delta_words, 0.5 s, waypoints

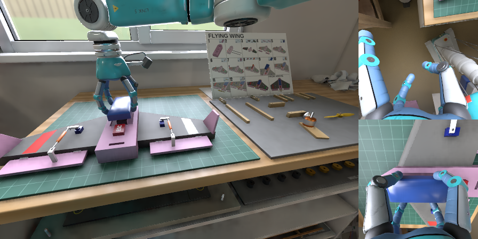R -165 161 402, 4 100 3, -55 4 -84, 81, tips 0 -49 123, 47 0 123, 0 46 123, -45 0 123. L -392 38 22, 0 100 0, 65 0 76, 26, tips 0 20 123, 96 0 108, 0 -19 123, -93 0 111. Base. Head -36 28. Camera 234, 0 46 89, 100 0 0

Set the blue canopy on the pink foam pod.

R right 1 down 13 near 1 tipaway 1 ccw 1 close 15t500503500i494499500m501496500r504499500 L right 0 close 1t500500500i500500500m500500500r497500497 B500500500 E501500
